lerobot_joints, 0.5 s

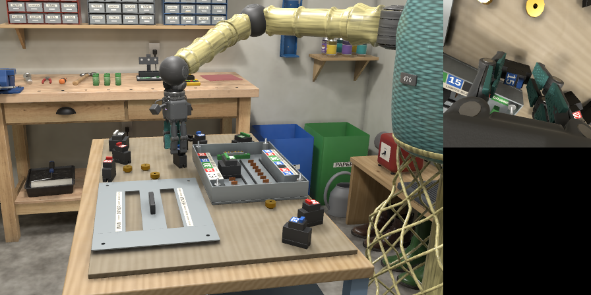R joints 92 57 73 100 -92 -75 35, 744 -356 80, -1 0 -100, 12 -99 0, 48. Torso joints 754. Base. Camera 1054 1020 528, -30 -90 -31, -95 31 2
{"j1.pos": 91.8, "j2.pos": 57.5, "j3.pos": 72.9, "j4.pos": 99.9, "j5.pos": -91.6, "j6.pos": -74.7, "j7.pos": 35.4, "grip.pos": 43, "t1.pos": 754.3, "forward.pos": 0.0, "left.pos": 0.0, "turn_left.pos": 0.0}

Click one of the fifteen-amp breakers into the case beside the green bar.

{"j1.pos": 91.2, "j2.pos": 57.5, "j3.pos": 73.0, "j4.pos": 99.9, "j5.pos": -92.2, "j6.pos": -74.3, "j7.pos": 35.6, "grip.pos": 43, "t1.pos": 754.6, "forward.pos": -0.1, "left.pos": 0.0, "turn_left.pos": 0.0}
